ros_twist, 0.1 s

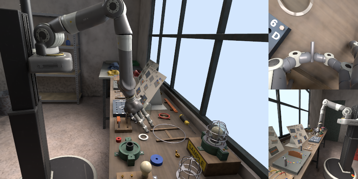R 532 -203 6, 32 2 -95, 34 -93 10, 3, tips 0 -16 157, 30 97 175, 0 9 160, -30 113 166. Base. Camera 149 -1012 531, 37 87 -32, 93 -37 6

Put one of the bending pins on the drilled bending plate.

twist: {linear: {x: 0.000, y: 0.001, z: 0.051}, angular: {x: 0.00, y: 0.00, z: 0.00}}
gripper: {position: 0.000}
thumb: {thumb_x: 0.000, thumb_y: 0.000, thumb_z: 0.000}
index: {index_x: 0.000, index_y: 0.000, index_z: 0.000}
middle: {middle_x: 0.000, middle_y: 0.000, middle_z: 0.000}
ring: {ring_x: 0.000, ring_y: 0.000, ring_z: 0.000}
cmd_vel: {linear: {x: 0.000, y: 0.000}, angular: {z: 0.00}}
